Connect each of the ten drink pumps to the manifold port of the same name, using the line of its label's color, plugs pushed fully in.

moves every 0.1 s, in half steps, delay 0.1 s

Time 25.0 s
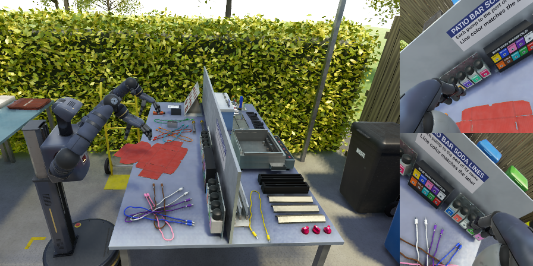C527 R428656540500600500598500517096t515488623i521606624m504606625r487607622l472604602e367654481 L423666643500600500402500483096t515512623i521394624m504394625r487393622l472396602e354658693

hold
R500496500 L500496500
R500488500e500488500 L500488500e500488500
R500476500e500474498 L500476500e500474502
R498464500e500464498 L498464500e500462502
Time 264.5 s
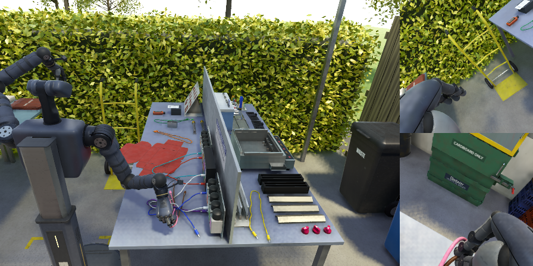C527 R475749488523597502511500401000t515538626i525549625m507553626r490543556l478542551e406739555 L282624654500600500506500400096t515512623i521394624m504394625r487393622l472396602e225615590

R495490485
hold
hold
hold
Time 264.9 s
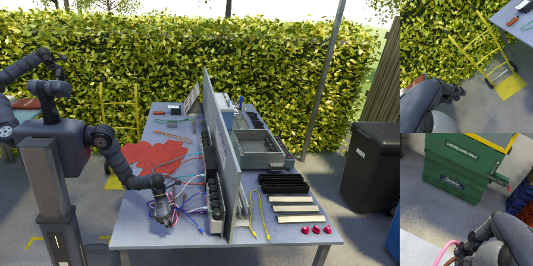C527 R474745483526596501506500400000t515538626i525549625m507553626r490543556l478542551e407739554 L282624654500600500506500400096t515512623i521394624m504394625r487393622l472396602e225615590

hold
hold
R496484485500502498500
R495468471500506498500
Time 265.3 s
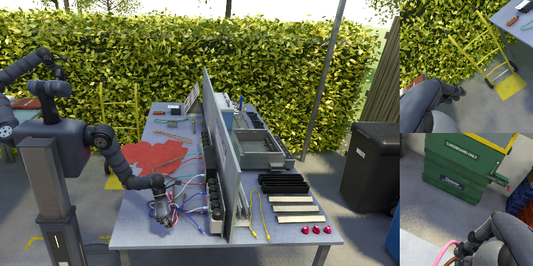C527 R474745483526596501506500400000t515538626i525549625m507553626r490543556l478542551e407739554 L282624654500600500506500400096t515512623i521394624m504394625r487393622l472396602e225615590

R494462462500508498500
R493460460501506496500
R493460460501506496500
R493458460499508496500
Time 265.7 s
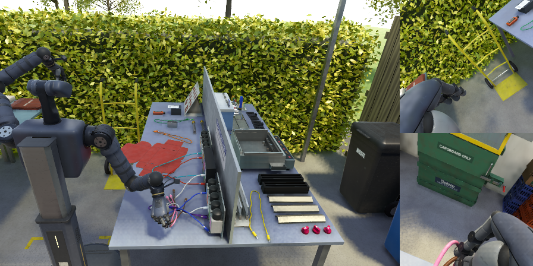C527 R472737475529596500501500400000t515538626i525549625m507552626r490543556l478542551e413737549 L282624654500600500506500400096t515512623i521394624m504394625r487393622l472396602e225615590

R493458460499508496500
R491458460499508496500
R491458460501508496500 L498498498
R493460460501508496500e523484459
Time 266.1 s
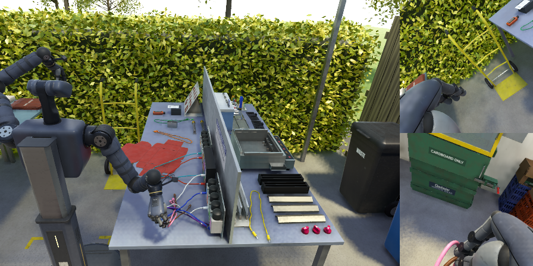C527 R471729468531595498495500400000t515538626i525549625m507552626r490543556l478542551e419735542 L282624654500600500506500400096t515512623i521394624m504394625r487393622l472396602e225615590

R492462462498508498500
R492464464498506498500
R494476477
hold
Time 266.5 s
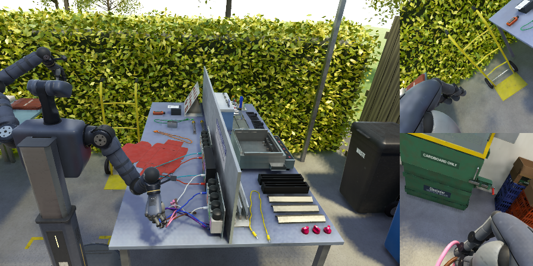C527 R470720459533594497490500401000t515538626i524549625m507552626r490543556l478542551e424731535 L282624654500600500506500400096t515512623i521394624m504394625r487393622l472396602e225615590

hold
hold
hold
hold
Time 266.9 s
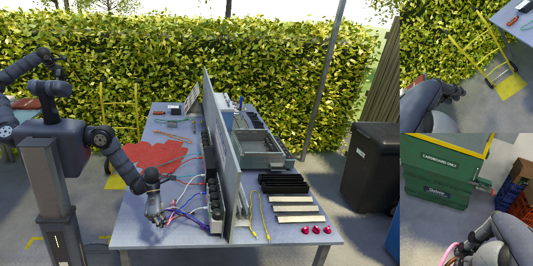C527 R470720459533594497490500401000t515538626i524549625m507552626r490543556l478542551e425731534 L282624654500600500506500400096t515512623i521394624m504394625r487393622l472396602e225615590

hold
hold
hold
R494480497499508494500
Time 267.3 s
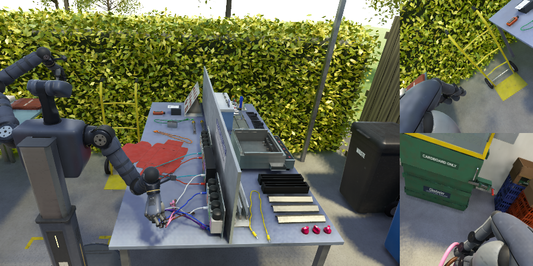C527 R470720459533594497490500401000t515538626i524549625m507552626r490543556l478542551e425731534 L282624654500600500506500400096t515512623i521394624m504394625r487393622l472396602e225615590

R490460498496516487500
R488448500495522485500
R488442500495524483500
R488440500495524483500
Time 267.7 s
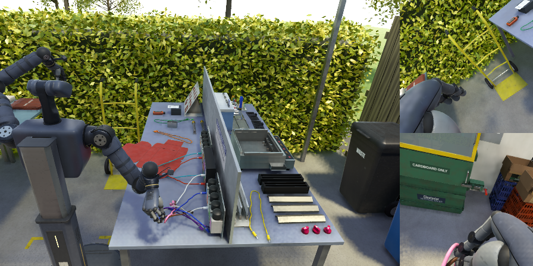C527 R469711459541591489477499403000t515538626i524548625m507552626r490543556l478542551e427729535 L282624654500600500506500400096t515512623i521394624m504394625r487393622l472396602e225615590

R487440502495524483500
R487440506493524483500t503527490e521484498
R488440512493522483500e520484501
R488440520493520483500e532474524
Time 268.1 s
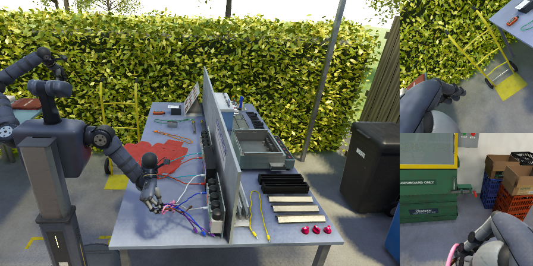C527 R467699460549584477460499408000t515539626i524548625m507552626r490543556l478542551e432725535 L283624654500600500506500400096t515512623i521394624m504394625r487393622l472396602e225615590

R489444527495518485500e542466548
R492450533494518489500e541464556
R495452538494516489500e534468559
R495452540492514488500e529468558
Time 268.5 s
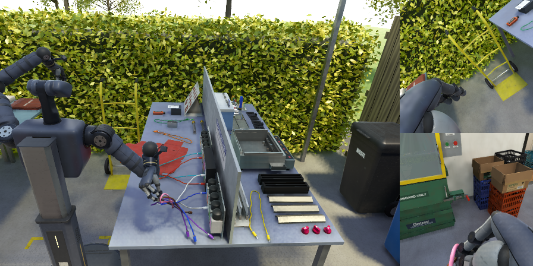C527 R465687466554578467448499415000t515539626i524548625m507552626r490543556l478542551e440719544 L282624654500600500506500400096t515512623i521394624m504394625r487393622l472396602e225615590

R491452539492514488500e519476542
R493452539494514489500e512482526
R493452539493514491500e513480529
R493454537493514491500e512482524
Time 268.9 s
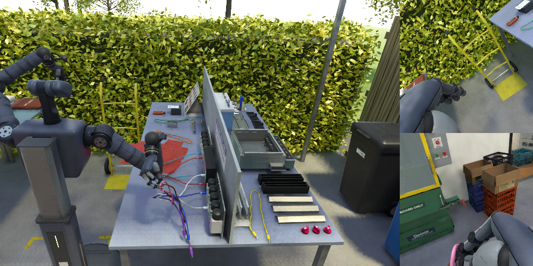C527 R464677474555571457439499421000t515539626i524548625m507552626r490543556l478542551e444714553 L282624654500600500506500400096t515512623i521394624m504394625r487393622l472396602e225615590

R496460534493512491500e509484520
R496474522497506493500
R497488508
hold
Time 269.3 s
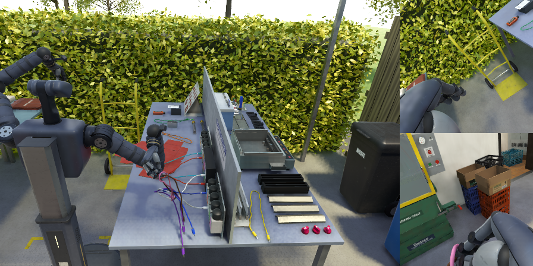C527 R463671480556567451434500425000t515539626i524548625m507552626r490543556l478542551e446711558 L282624654500600500506500400096t515512623i521394624m504394625r487393622l472396602e225615590

R498496498
hold
hold
hold
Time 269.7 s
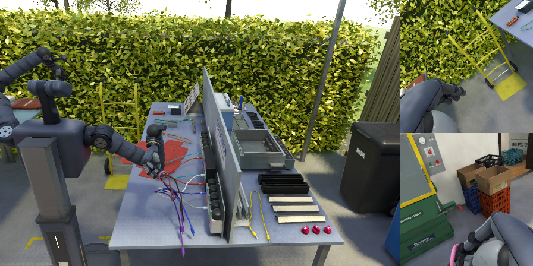C527 R463670480556567451434500425000t515539626i524548625m507552626r490543556l478542551e446711558 L282624654500600500506500400096t515512623i521394624m504394625r487393622l472396602e225615590

hold
hold
hold
hold
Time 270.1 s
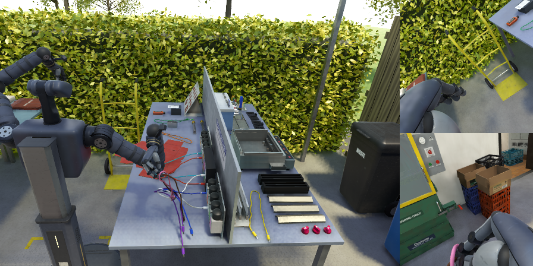C527 R463670480556567451434500425000t515539626i524548625m507552626r490543556l478542551e446711558 L282624654500600500506500400096t515512623i521394624m504394625r487393622l472396602e225615590

hold
hold
hold
hold
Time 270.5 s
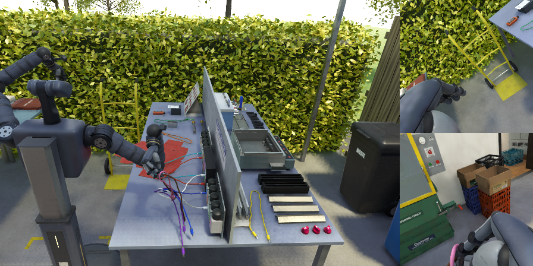C527 R463670480556567451434500425000t515539626i524548625m507552626r490543556l478542551e446711558 L282624654500600500506500400096t515512623i521394624m504394625r487393622l472396602e225615590

hold
hold
hold
hold
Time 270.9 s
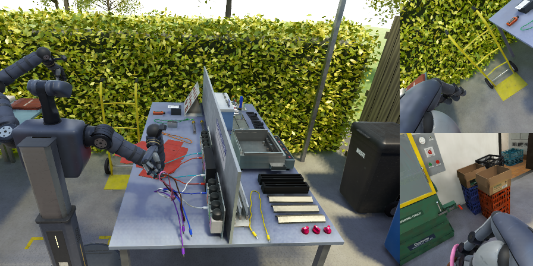C527 R463670480556567451434500425000t515539626i524548625m507552626r490543556l478542551e446711558 L282624654500600500506500400096t515512623i521394624m504394625r487393622l472396602e225615590

hold
hold
hold
hold
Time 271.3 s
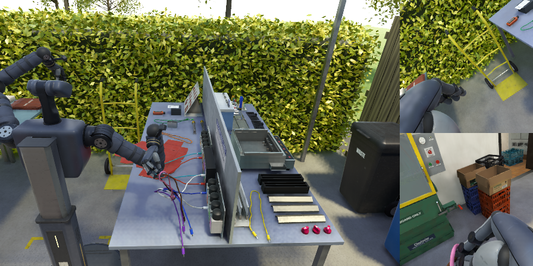C527 R463670480556567451434500425000t515539626i524548625m507552626r490543556l478542551e446711558 L282624654500600500506500400096t515512623i521394624m504394625r487393622l472396602e225615590

R493486517e504494515
R488474534498500498500e507482530
R487470542e506482534
R485470542498500498500e507480532
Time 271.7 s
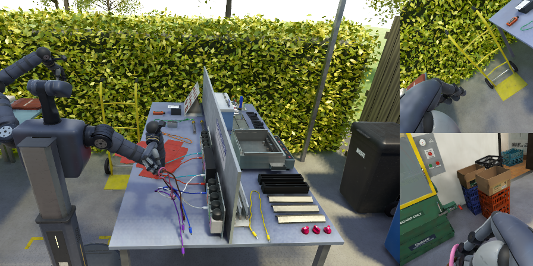C527 R462667485556566451434500425000t515539626i524548625m507552626r490543556l478542551e447709561 L283624654500600500506500400096t515512623i521394624m504394625r487393622l472396602e225615590

R485470542e507480530
R487468542e507480530
R487468540498500498500e505478529
R485468540e505478527
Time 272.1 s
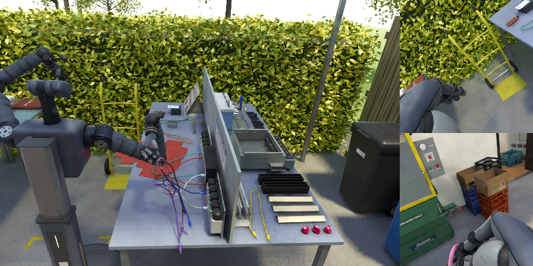C527 R459660495557565450434500425000t515539626i524548625m507552626r490543556l478542551e448705567 L282624654500600500506500400096t515512623i521394624m504394625r487393622l472396602e225615590

R485466538e508474526
R488466536e508472526
R488466534e508470526
R489466530500498498500e508470524
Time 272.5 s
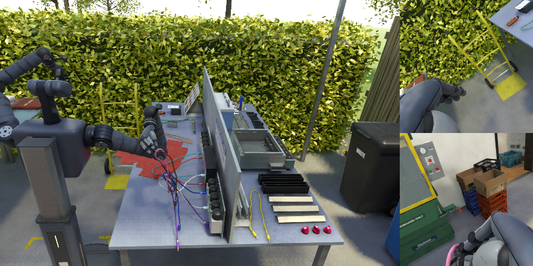C527 R457654503557564449434500425000t515539626i524548625m507552626r490543556l478542551e449699573 L282624654500600500506500400096t515512623i521394624m504394625r487393622l472396602e225615590

R487464528e508468524
R487464528500498500500e506466521
R487464526500498500500e507468517
R487462526e507464517
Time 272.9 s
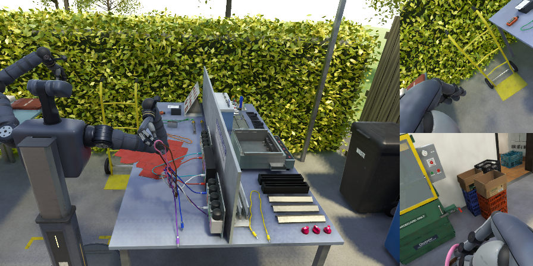C527 R455646510558564450435500424000t515539626i524548625m507552626r490543556l478542551e450692578 L283624654500600500506500400096t515512623i521394624m504394625r487393622l472396602e225615590

R487462526500498500500e507466517
R487462526e505466517
R488462524500498500500e502468521
R488464524500498498500e501468520
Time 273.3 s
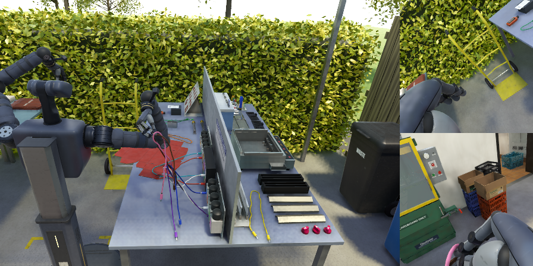C527 R452639516559564451436500423000t514539626i524548625m507553626r490543556l478542551e451685582 L283624654500600500506500400096t515512623i521394624m504394625r487393622l472396602e225615590

R487464526500498498500e498466522
R487464528500498500500e496466524
R487464526500498500500e494466525
R490468523500498500500e489466527
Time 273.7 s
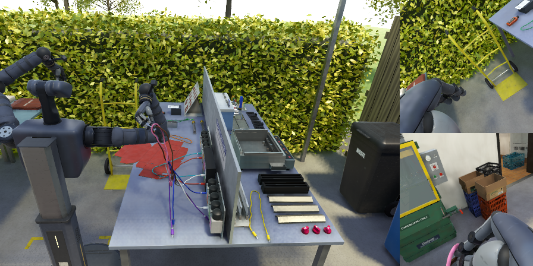C527 R450631522560564452437500422000t514539626i524548625m507553626r490543556l478542551e451677587 L282624654500600500506500400096t515512623i521394624m504394625r487393622l472396602e225615590

R494480513e493482517
hold
R500500500
hold
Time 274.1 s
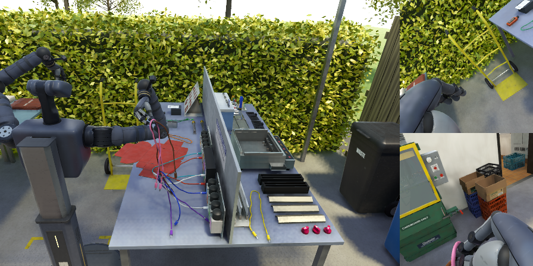C527 R449627524560564452438500422000t514539626i525548625m507553626r490543556l478542551e449672591 L282624654500600500506500400096t515512623i521394624m504394625r487393622l472396602e225615590

hold
hold
hold
hold
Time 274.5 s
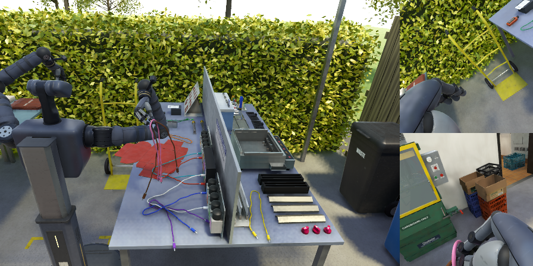C527 R449628524560564452438500422000t514539626i525548625m507553626r490543556l478542551e449673591 L282624654500600500506500400096t515512623i521394624m504394625r487393622l472396602e225615590

hold
hold
hold
hold
